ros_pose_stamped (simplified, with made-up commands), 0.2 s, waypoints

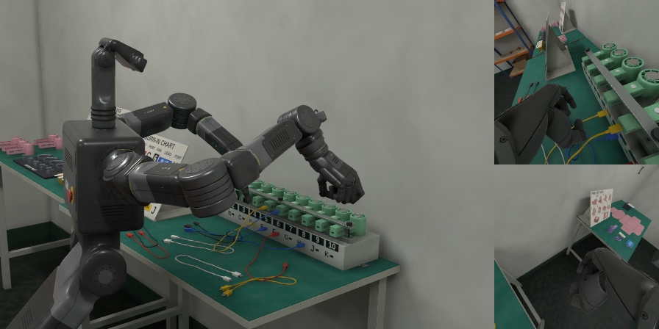R 469 -434 323, 15 26 -95, 65 -75 -10, 11, tips 17 29 106, 17 66 108, 6 43 74, -10 40 65, -21 39 60. L 489 215 129, 33 11 -94, 32 -95 0, 13, tips 17 -27 106, 18 -67 108, 6 -43 74, -10 -40 66, -21 -39 60. Base. Camera -296 -1667 776, 38 89 -25, 92 -39 1
right_pose: {position: {x: 0.4691, y: -0.4337, z: 0.3233}, orientation: {x: -0.929, y: -0.338, z: -0.115, w: 0.097}}
right_gripper: {position: 0.0107}
right_thumb: {thumb_x: 0.0171, thumb_y: 0.0287, thumb_z: 0.1065}
right_index: {index_x: 0.0174, index_y: 0.0656, index_z: 0.1079}
right_middle: {middle_x: 0.0060, middle_y: 0.0433, middle_z: 0.0739}
right_ring: {ring_x: -0.0096, ring_y: 0.0402, ring_z: 0.0654}
right_little: {little_x: -0.0209, little_y: 0.0388, little_z: 0.0596}
left_pose: {position: {x: 0.4895, y: 0.2148, z: 0.1291}, orientation: {x: -0.971, y: -0.161, z: -0.173, w: 0.029}}
left_gripper: {position: 0.0133}
left_thumb: {thumb_x: 0.0172, thumb_y: -0.0268, thumb_z: 0.1063}
left_index: {index_x: 0.0176, index_y: -0.0668, index_z: 0.1080}
left_middle: {middle_x: 0.0060, middle_y: -0.0434, middle_z: 0.0744}
left_ring: {ring_x: -0.0099, ring_y: -0.0402, ring_z: 0.0662}
left_little: {little_x: -0.0215, little_y: -0.0393, little_z: 0.0596}
base: {forward: 0.0000, left: 0.0000, turn_left: 0.000}

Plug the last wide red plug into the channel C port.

right_pose: {position: {x: 0.4736, y: -0.4284, z: 0.3235}, orientation: {x: -0.929, y: -0.339, z: -0.111, w: 0.095}}
right_thumb: {thumb_x: 0.0172, thumb_y: 0.0285, thumb_z: 0.1059}
right_index: {index_x: 0.0172, index_y: 0.0653, index_z: 0.1078}
right_middle: {middle_x: 0.0059, middle_y: 0.0437, middle_z: 0.0736}
right_ring: {ring_x: -0.0096, ring_y: 0.0402, ring_z: 0.0650}
right_little: {little_x: -0.0206, little_y: 0.0388, little_z: 0.0596}
left_pose: {position: {x: 0.4930, y: 0.2192, z: 0.1261}, orientation: {x: -0.972, y: -0.161, z: -0.171, w: 0.026}}
left_gripper: {position: 0.0135}
left_thumb: {thumb_x: 0.0172, thumb_y: -0.0266, thumb_z: 0.1063}
left_index: {index_x: 0.0167, index_y: -0.0666, index_z: 0.1072}
left_middle: {middle_x: 0.0057, middle_y: -0.0433, middle_z: 0.0746}
left_ring: {ring_x: -0.0100, ring_y: -0.0403, ring_z: 0.0655}
left_little: {little_x: -0.0213, little_y: -0.0393, little_z: 0.0597}
base: {forward: 0.0128, left: 0.0254, turn_left: 0.094}
